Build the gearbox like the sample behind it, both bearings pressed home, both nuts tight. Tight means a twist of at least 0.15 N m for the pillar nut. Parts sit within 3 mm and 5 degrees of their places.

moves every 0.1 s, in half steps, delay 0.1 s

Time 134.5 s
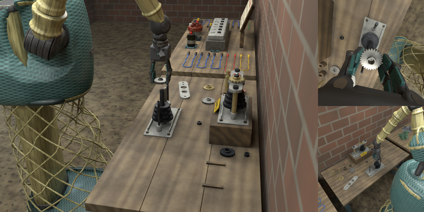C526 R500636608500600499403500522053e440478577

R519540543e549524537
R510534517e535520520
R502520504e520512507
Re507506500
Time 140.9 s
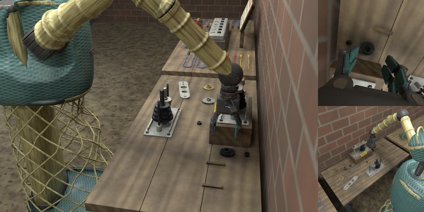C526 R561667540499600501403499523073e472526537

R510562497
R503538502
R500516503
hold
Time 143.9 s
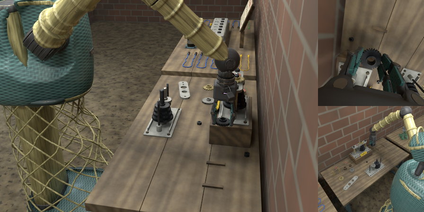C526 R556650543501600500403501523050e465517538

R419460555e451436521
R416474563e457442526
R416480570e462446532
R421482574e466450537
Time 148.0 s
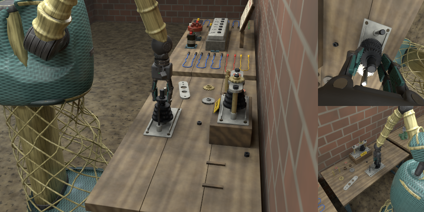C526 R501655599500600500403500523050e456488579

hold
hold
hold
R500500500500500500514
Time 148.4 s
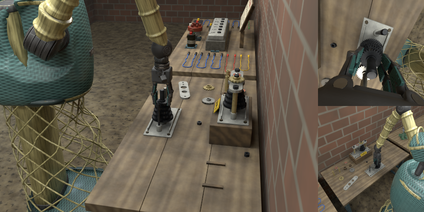C526 R501658599500600500403500523050e459490580

hold
hold
hold
R499498502
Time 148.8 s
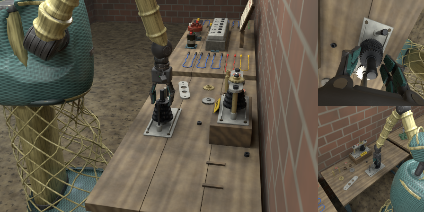C526 R501658599500600500403500523065e459490580

R499488502
R500472500500500500521
R502446501500498500500
R504426505500494500500
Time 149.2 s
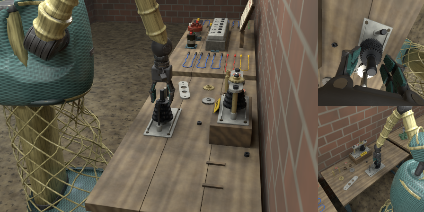C526 R501655599500600500403500523066e456488579

R512416514500492500500
R524422525500490500500
R543454540499488502500
R556492552499488502500
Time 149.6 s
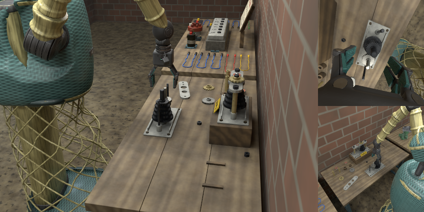C526 R504638602501600500401501517085e443481573

R567520562500486500500
R572532568500484500500
R572536571503484500500
R574538572503484500500
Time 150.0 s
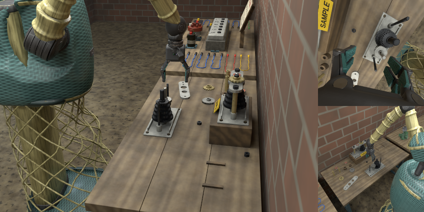C526 R518640615500600499400500506085e455487579

R576538573501484498500
R573538574501484498500
R573538574501484498500
R572542571501484498500
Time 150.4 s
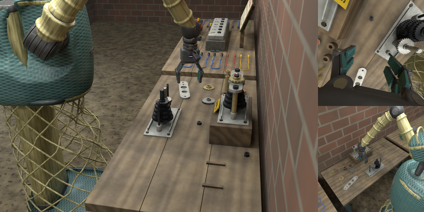C526 R534648631499600500400499494085e471499587

R572548568501484498500
R570554567501484498500
R563564560501486498500
R553574553501486498500
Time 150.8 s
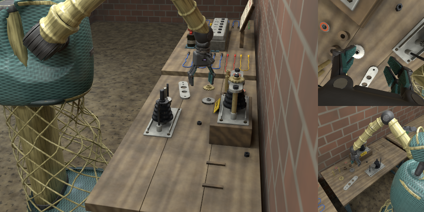C526 R550658646499600499402499482085e485514597

R540580541501488496500
R526578526501492496500
R512558511501494498500
R505536503
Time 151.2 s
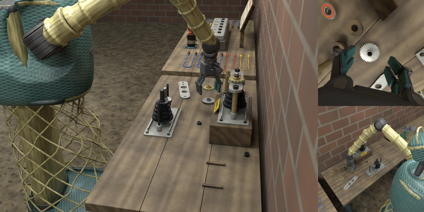C526 R559675656499600499404499473085e495530605

R500516500
hold
hold
R500500500
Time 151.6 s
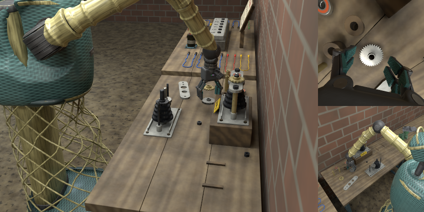C526 R560679656500600500404500472086e497533605

hold
hold
R500502497500492500500
R499508494500484500500
R500518497500486500500
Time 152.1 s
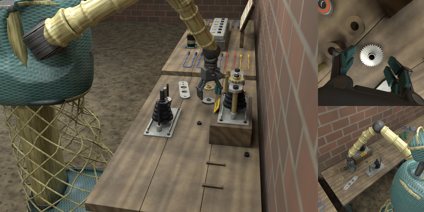C526 R560680656500600500405500469085e497534605

R500522500
R500520500
R500516500
hold
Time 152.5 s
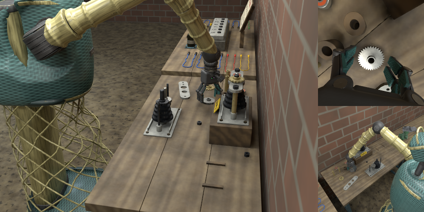C526 R560684655500600500407500463086e499537604

hold
R499498502500500500463
hold
R500500500
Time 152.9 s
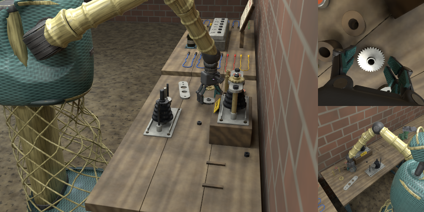C526 R560685655500600500407500463084e499538605

hold
R500498500
R500488500
R500472500
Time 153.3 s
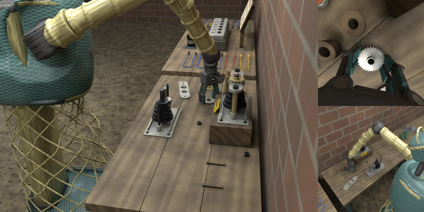C526 R560685655500600500407500463063e499537605

R498444499500504500500
R493420495500508500500
R484404488500510500500
R474400482500514500500
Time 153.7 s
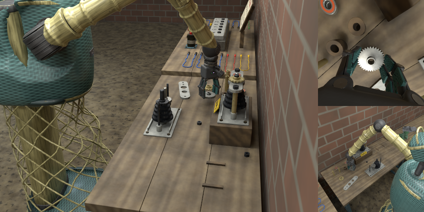C526 R559674655500600500406500466063e495529603

R459404471500516500500
R447412460499518502500
R436428452499520502500e439426462
R426444445499522502500
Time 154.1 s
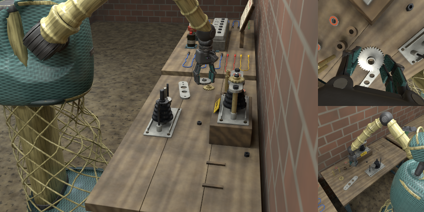C526 R551653649501600500403501478063e483511597

R418462439499522502500
R415472437499524502500
R413480436499524502500
R413484436499524502500
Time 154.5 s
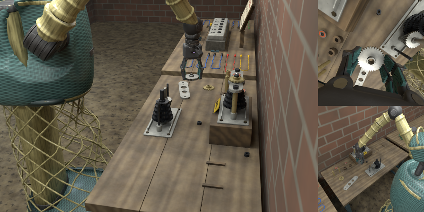C526 R534644636501600500400501495063e469496590

R411486435500524503500
R413488436500524503500
R421494442499522502500
R434502451498518503500
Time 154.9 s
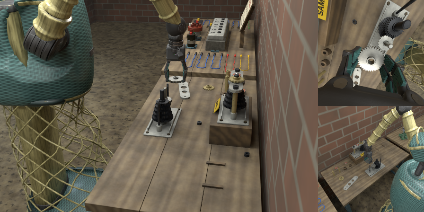C526 R514641622501600501401501514063e455486584

R458510470498512503500
R482514484
R493510495
R497502498500502500500
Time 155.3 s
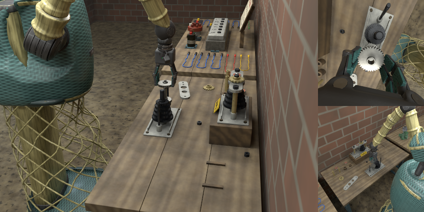C526 R504643614500600500403500523063e450483584

R498498499
hold
hold
R502500501
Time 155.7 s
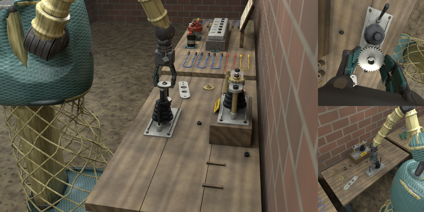C526 R504644614500600500403500524063e450483584

R500502503
R500504503
R502504501
R500506500
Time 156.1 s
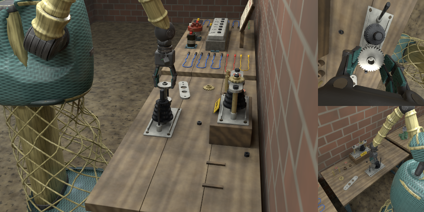C526 R504645614500600500403500524063e451484584

R500506500
R500506500
R500506500
R499506502
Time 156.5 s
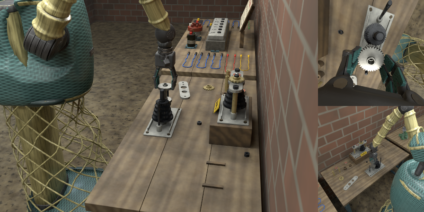C526 R505646614500600500403500524063e453485585

R499506502
hold
hold
hold
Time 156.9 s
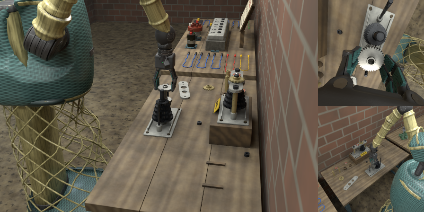C526 R505648614500600500403500524063e454485585

R499506502
R499518502
R499534502
R499544502
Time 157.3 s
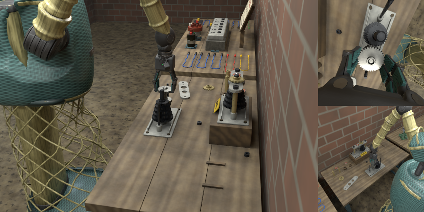C526 R504651614500600500403500524063e456486586

R500538500
R500524500
R497508500
R497500500
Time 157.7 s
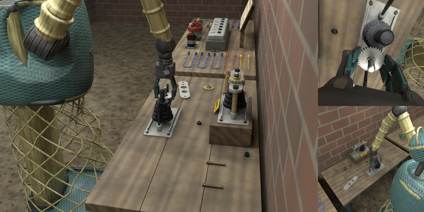C526 R504658614500600500403500523063e462491590

hold
hold
R500502500500500500514
hold
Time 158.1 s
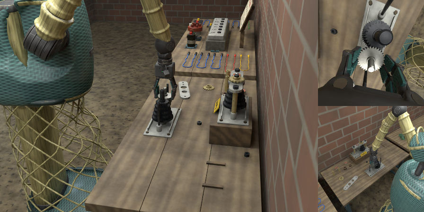C526 R504658614500600500403500524063e462491590

hold
hold
R500492500
R500482500
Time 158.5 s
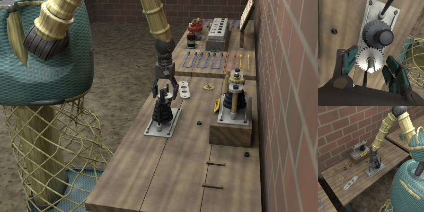C526 R504658614500600500403500524077e463491590

R504462505
R514440512
R530434526
R554442545
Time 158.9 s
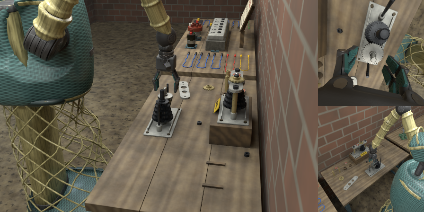C526 R506650615500600500403500524077e457487587

R572462561500500500462
R579484568
R581502569
R581510569
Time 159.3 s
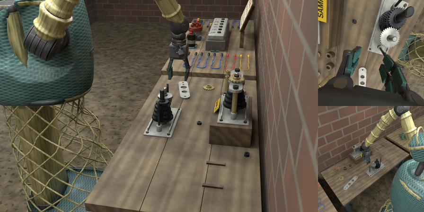C526 R522641629500600500403500524048e458488591

R581516569
R582518571
R582518571
R581518569
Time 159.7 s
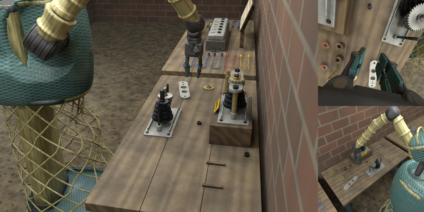C526 R541645645500600500403500523039e471497600

R581518569
R582518571
R582518571
R582520568
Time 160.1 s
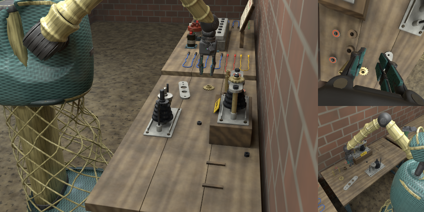C526 R559648661499600500403499523039e482510611

R582520568
R582522568
R577524564
R567526557
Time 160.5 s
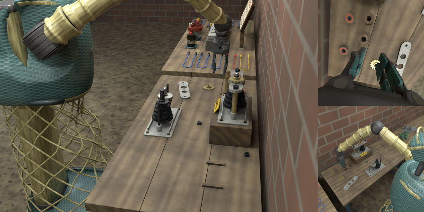C526 R577652676499600500403499523039e492526621

R552526541
R531522525
R516514512
R505506503
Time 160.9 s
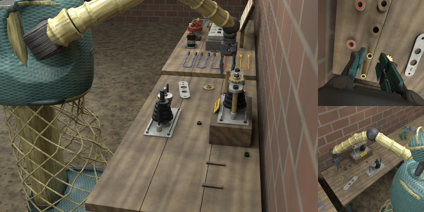C526 R586657684500600500403500523039e497540629

hold
R498500499500500500500
hold
R500500500
R500504500
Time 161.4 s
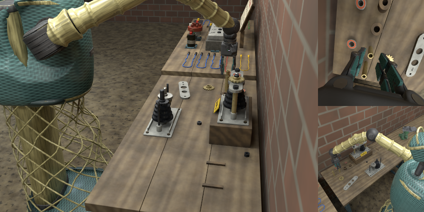C526 R587658685500600500403500523039e498541630

R501508498
R501518498
R501530498
R500538500
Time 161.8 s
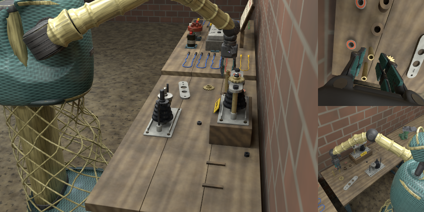C526 R587661684500600500403500523039e498543630

R500538500
R498532499
R498522499
R500510500
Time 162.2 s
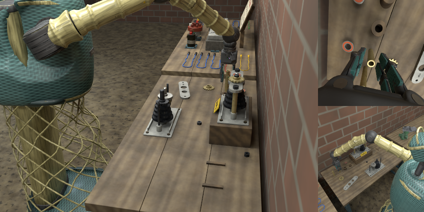C526 R587669684500600500403500523039e500548631

hold
R500500500
R500500500500500500461
hold
hold
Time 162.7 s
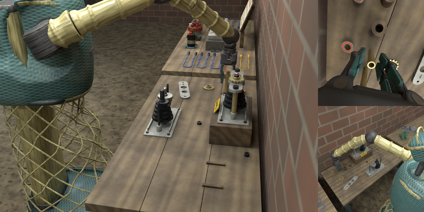C526 R587670684500600500403500523039e500549631

hold
R500498500
R500488500
R498474499
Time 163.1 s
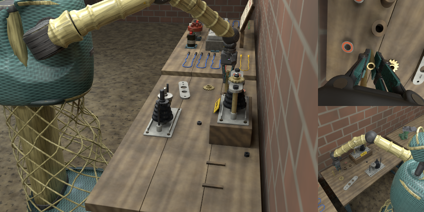C526 R587670684500600500403500523014e500549631

R493456495
R484442491
R461442475
R438448459
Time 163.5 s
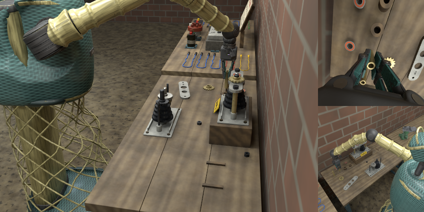C526 R587663683501600500403500523014e498541629

R427454448
R422458445
R421462446
R421462446
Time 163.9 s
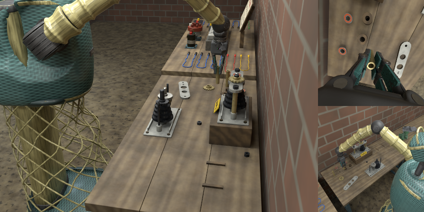C526 R571651672501600500403501523014e489522621

R417462444
R418464442
R420464443
R420464443
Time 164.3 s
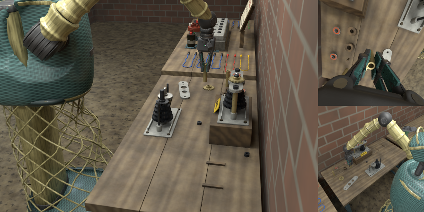C526 R553644660501600500403501523014e478505611

R418464442
R418464442
R418464442
R420466443499498502500
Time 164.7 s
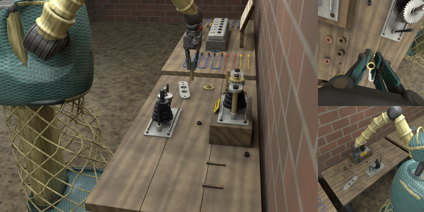C526 R535636647501600500403501523014e465492602

R420468443
R420470443
R428476449
R441486458
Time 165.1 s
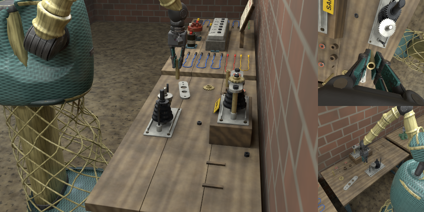C526 R517629635501600500403501523014e450482592

R462500473
R482512487
R495510497
hold
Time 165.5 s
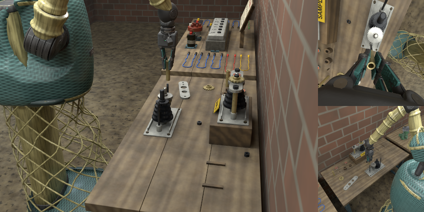C526 R508629628500600500403500523014e443478588

R500498497
R500498500
hold
R499502502
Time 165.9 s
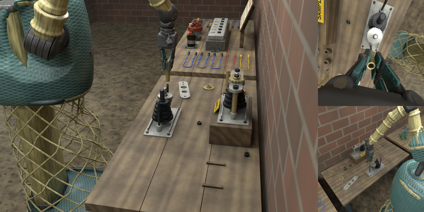C526 R508629628500600500403500523014e444479588

R497504500
R497504500
R499504502
R499508502
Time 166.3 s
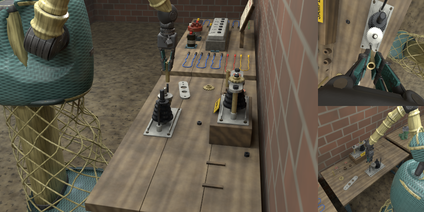C526 R508630628500600500403500523014e444479588

R499510502
R499510502
R499508502
R500510500
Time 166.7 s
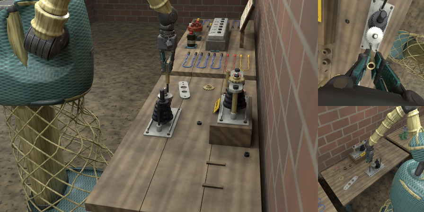C526 R508632628500600500403500523014e446480589

R500510500
R500508500
R500506500
R500506500
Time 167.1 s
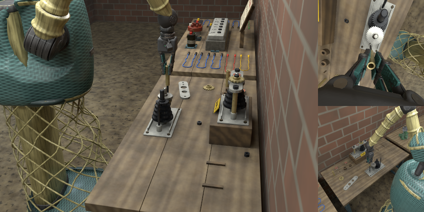C526 R508634628500600500403500523014e447480590

R500508500
R500508500
R501508498
R501506498
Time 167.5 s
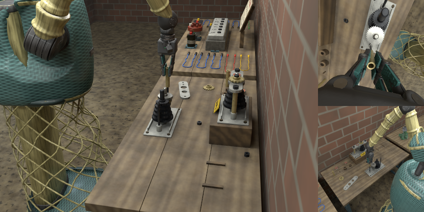C526 R508636628500600500403500523014e449481591

R503506500
hold
hold
R500500500
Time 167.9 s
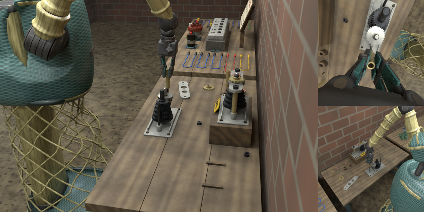C526 R508638628499600500403499523014e450482591

hold
hold
R500506500
R500516500
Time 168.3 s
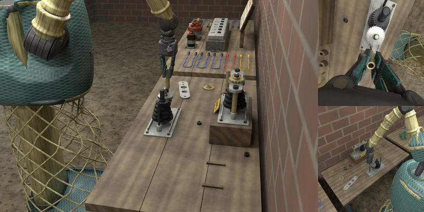C526 R508638628500600500403500523014e450482591

R500534500
R500548500
R500560500
R501566498
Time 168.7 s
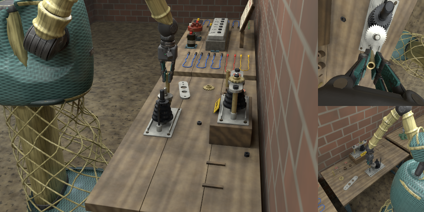C526 R508645628499600500403499523014e455485594

R501566498
R501556498
R501538498
R501522498
